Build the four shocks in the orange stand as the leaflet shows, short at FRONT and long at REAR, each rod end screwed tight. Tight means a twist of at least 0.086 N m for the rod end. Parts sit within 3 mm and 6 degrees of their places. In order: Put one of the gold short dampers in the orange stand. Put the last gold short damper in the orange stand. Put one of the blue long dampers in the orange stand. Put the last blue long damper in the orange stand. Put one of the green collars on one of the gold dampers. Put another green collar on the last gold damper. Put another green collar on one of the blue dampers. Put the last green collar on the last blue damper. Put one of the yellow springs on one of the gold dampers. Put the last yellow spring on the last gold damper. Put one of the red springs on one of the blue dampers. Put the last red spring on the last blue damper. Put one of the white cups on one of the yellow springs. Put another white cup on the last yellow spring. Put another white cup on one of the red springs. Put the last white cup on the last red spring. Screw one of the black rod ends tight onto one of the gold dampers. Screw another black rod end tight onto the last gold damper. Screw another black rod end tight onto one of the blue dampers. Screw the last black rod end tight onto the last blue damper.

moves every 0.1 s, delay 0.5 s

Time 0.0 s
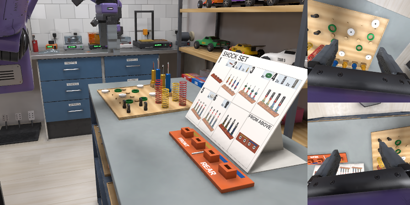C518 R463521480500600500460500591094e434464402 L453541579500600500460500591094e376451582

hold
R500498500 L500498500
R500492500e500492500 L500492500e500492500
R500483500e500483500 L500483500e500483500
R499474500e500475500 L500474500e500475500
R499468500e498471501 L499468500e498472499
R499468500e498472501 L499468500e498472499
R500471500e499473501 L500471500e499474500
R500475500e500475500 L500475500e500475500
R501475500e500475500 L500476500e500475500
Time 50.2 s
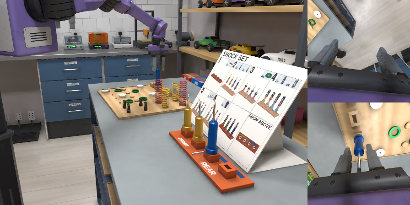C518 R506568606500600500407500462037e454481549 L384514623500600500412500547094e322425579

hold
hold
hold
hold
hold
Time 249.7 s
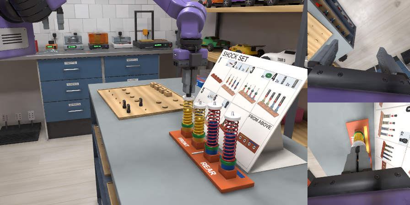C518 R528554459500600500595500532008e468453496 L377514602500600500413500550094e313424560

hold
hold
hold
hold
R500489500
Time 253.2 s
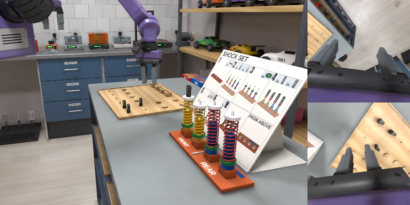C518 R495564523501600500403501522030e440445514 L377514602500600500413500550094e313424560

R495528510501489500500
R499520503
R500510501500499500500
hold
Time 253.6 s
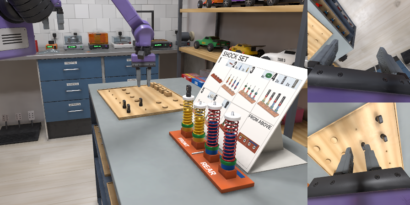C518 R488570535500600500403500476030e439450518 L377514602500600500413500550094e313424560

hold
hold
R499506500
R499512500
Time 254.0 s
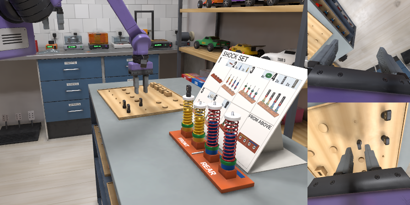C518 R487578538500600500408500462030e442455519 L377514602500600500413500550094e313424560

R498521500e504515505
R499524500e505518506
R499522500
R500515500
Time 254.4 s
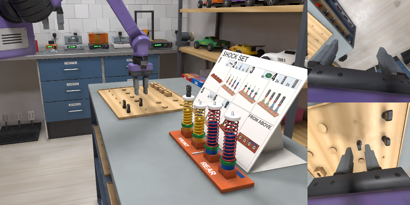C518 R487578539500600500408500462030e442455519 L377514602500600500413500550094e313424560

R499508500
hold
R500501500
hold
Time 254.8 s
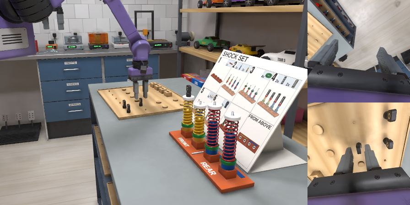C518 R486585539500600500408500462030e444461521 L377514602500600500413500550094e313424560

R500500500500500500470
hold
hold
hold
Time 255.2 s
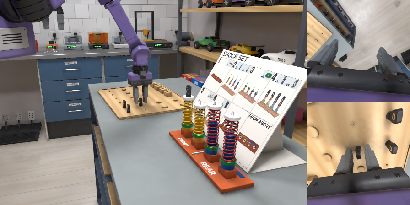C518 R486588539500600500408500462030e445462522 L377514602500600500413500550094e313424560

hold
hold
R500491500
R500482500
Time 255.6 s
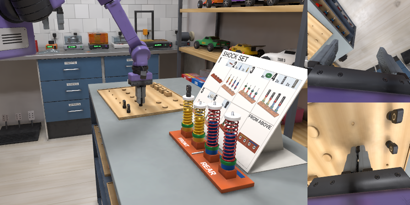C518 R486588539500600500408500462008e445462521 L377514602500600500413500550094e313424560

R501470498
R502463493500499500500
R509460480500497500500
R516461465500495500500e503467478
R523466452500494501500e511470473
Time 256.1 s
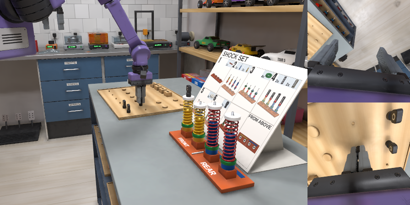C518 R486586539500600500408500462008e444460521 L377514603500600500413500550094e313424560

R526470446500493501500
R527473444499493500500
R527475443499493500500
R526475443499493500500
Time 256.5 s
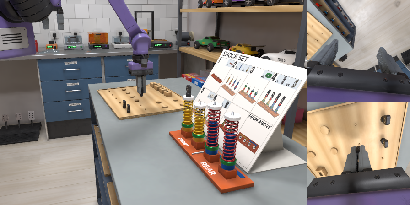C518 R489573533501600500409501459008e443449516 L377514603500600500413500550094e313424560

R526474443500493500500e514483467
R527474444500493500500
R527474444500493500500
R527475444499493500500
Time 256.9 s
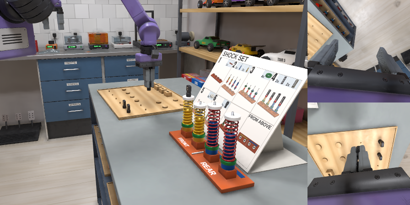C518 R498563514500600501412501452008e448440505 L377514602500600500413500550094e313425560

R527474443499493500500
R527474443499493500500
R527474443499493500500e509494470
R527474444500493500500e509496471
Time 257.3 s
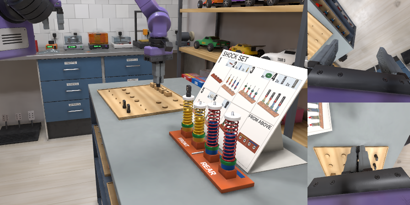C518 R507554495500600501417501444008e453435493 L377514602500600500413500550094e313425560

R527474444500493500500
R527474444500493499500
R527475444499493499500
R527478443499492499500
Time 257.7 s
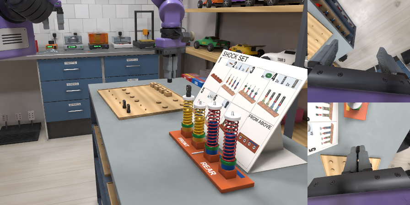C518 R517545475500600501422500438008e457431481 L377514602500600500413500550094e313424560

R526485446499493500500
R520506458500495500500e518516476
R513528473500497500500e520521485
R506538488
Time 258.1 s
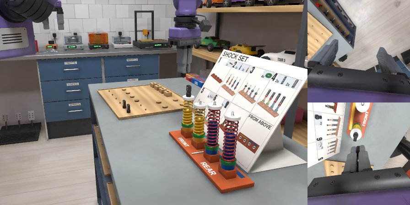C518 R526536456500600501428501431008e460431469 L377514602500600500413500550094e313424560

R502535497
R500522500
hold
hold
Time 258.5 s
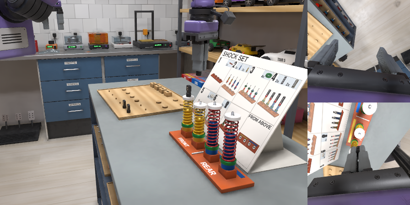C518 R534536440500600501433500426008e466436460 L377514602500600500413500550094e313424560

R499500501
hold
hold
hold
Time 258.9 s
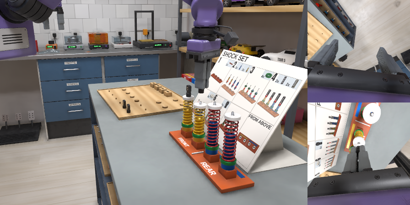C518 R534545439500600500433500426008e470440459 L377514602500600500413500550094e313425560

hold
hold
R500499501
hold
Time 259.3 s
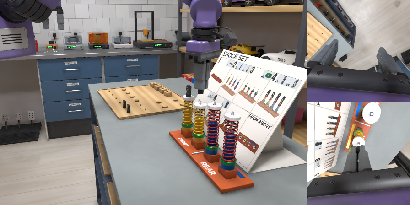C518 R534545439500600501433500426008e470440459 L377514602500600500413500550094e313425560

R500500501
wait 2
R500507499
R500513499
R500516499
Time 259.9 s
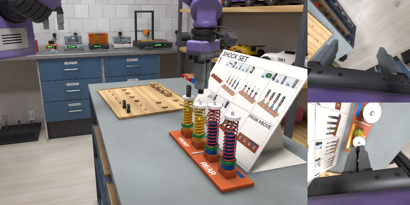C518 R534545440500600500433500426008e470440459 L377514602500600500413500550094e313425560

R500513499
R500510499
R500507500
R499506500
R499505500
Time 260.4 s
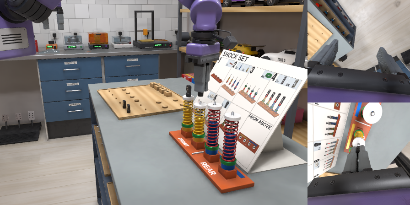C518 R534549439500600501433500426008e471442458 L377514602500600500413500550094e313425560

hold
hold
R500501500500525500500
R500501500500550500500
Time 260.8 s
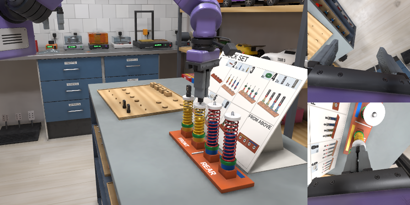C518 R534552439500600501433500426008e472443458 L377514602500600500413500550094e313425560

R500501500500569500500e504507527
R500501500500574500500
R500501500500575500500
R500501500500576500500
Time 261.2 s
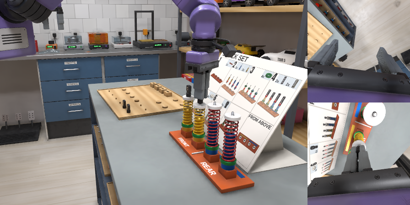C518 R534552439500600500429500430008e473444458 L377514602500600500413500550094e313425560

R500501500500575500500e504511523
R500501500500575500500
R500501500500575500500
R500501500500576500500e503512518
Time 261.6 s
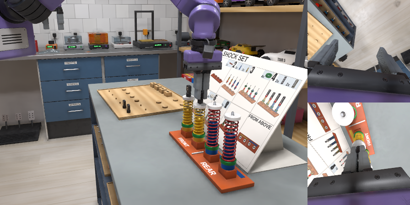C518 R534552439501600500400500506008e474446467 L377514603500600500413500550094e313425560

R500501499500576500500
R500501499500575500500
R500501499500575500500e502511514
R501501500500572500500
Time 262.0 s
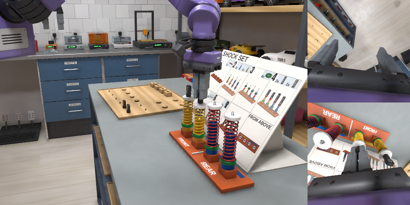C518 R534552439500600500442500582008e475449474 L377514602500600500413500550094e313425560

R501501500500559500500
R500501500500543500500
R500501499500531500500
R500501499500526500500
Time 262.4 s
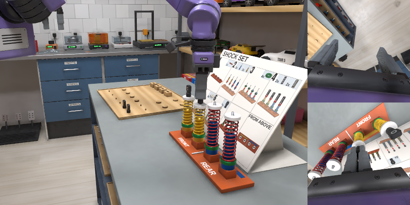C518 R534552439500600500528500596008e475452479 L377514602500600500413500550094e313425560

R500501499500525501500e501506505
R500501499500524501500
R500501500499518500500
R500501500499511500500
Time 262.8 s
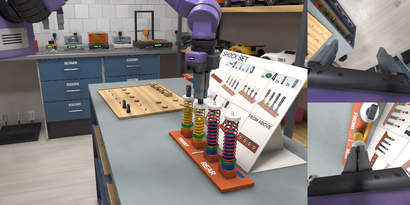C518 R534552440500600500578500563008e475454481 L377514603500600500413500550094e313425560

R500501500499506500500
R500501499500504500500
R500501499500504500500
R500501499500503500500
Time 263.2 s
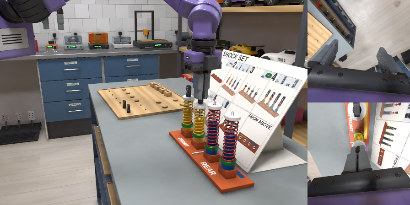C518 R534552439500600500592500539008e476456483 L377514602500600500413500550094e313425560

hold
R500501499500501500524
hold
hold
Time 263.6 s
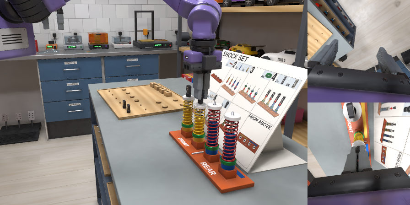C518 R534552440500600500594500533008e476456483 L377514602500600500413500550094e313425560

hold
R500500500499495500500
R500499500499475500500
R500499500500451500500e500496496
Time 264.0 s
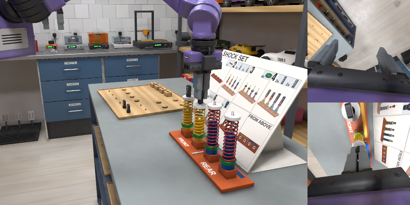C518 R534553439500600500595500530033e476456483 L377514602500600500413500550094e313425560

R500499500500434500500
R500500500500427500500
R500500500500425500500
R500500500500425500500e499491488
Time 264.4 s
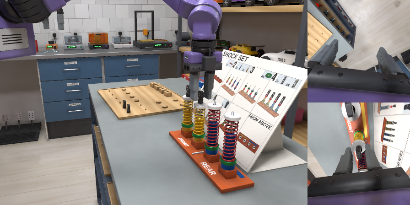C518 R534553439500600499592500538032e476456483 L377514602500600500413500550094e313425560

R499500500500425500500
R500500500500425500500
R500500500500425500500e498491485
R500500500500425500500
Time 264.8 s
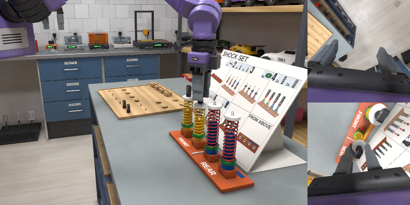C518 R534553439500600500535500594032e475453480 L377514602500600500413500550094e313424560

R500500500500425499500
R500499500500425499500e497490482
R499500500500425500500
R499499501500429500500
